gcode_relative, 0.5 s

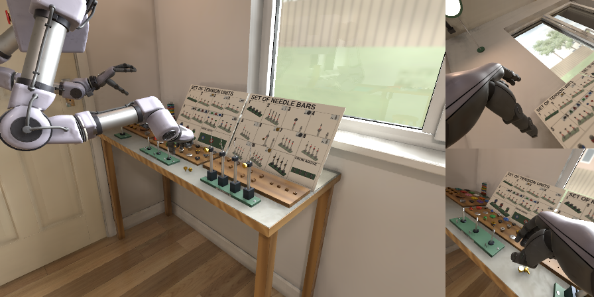R 314 -165 93, 10 44 -89, 85 43 31, 23, tips 15 28 125, 22 66 125, 5 66 125, -11 40 66, -27 37 59. L 288 257 298, 92 -14 -37, -34 20 -92, 96, tips 15 12 123, 26 -105 124, 5 -106 125, -16 -106 122, -40 -102 103. Base. Camera -62 -995 434, 54 76 -35, 82 -57 1

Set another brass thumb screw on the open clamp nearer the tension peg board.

T1 G91 G1 X17.0 Y-18.0 Z-36.8 A-22.2 B4.5 C15.5 S22.6
